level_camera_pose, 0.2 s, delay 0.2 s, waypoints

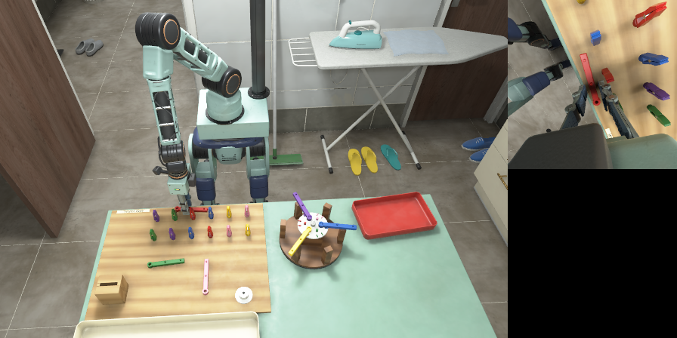R -267 1094 819, 0 100 0, -5 0 -100, 29. Base. Camera 1131, -2 74 67, 100 2 0
R433774455500600500495500400029 B500500500

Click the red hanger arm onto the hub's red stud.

R433774455499600499495499400000
